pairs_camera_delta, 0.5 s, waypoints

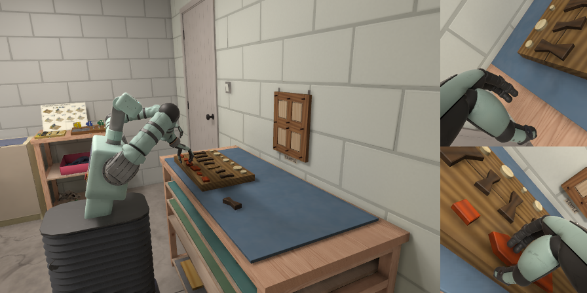R -196 82 1585, 3 96 27, 95 -11 30, 33, tips 13 16 104, 17 62 105, 3 62 105. L -298 -66 1871, 3 96 27, -99 7 -14, 50, tips 13 -8 104, 17 -71 106, 3 -71 105. Base. Camera 568, -3 -96 -27

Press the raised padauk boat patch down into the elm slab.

R: position x=+1 y=+16 z=+3 rotation rx=-0.1 ry=+0.0 rz=+0.0 grip=+1 thumb thumb_x=+0 thumb_y=+0 thumb_z=+0 index index_x=+1 index_y=+0 index_z=+0 middle middle_x=+0 middle_y=+0 middle_z=+0 | L: position x=-1 y=+0 z=+0 grip=+1 thumb thumb_x=+0 thumb_y=+0 thumb_z=+0 index index_x=+1 index_y=-1 index_z=+0 middle middle_x=+0 middle_y=+0 middle_z=+0 | base forward=+0 left=+0 turn_left=+0.0
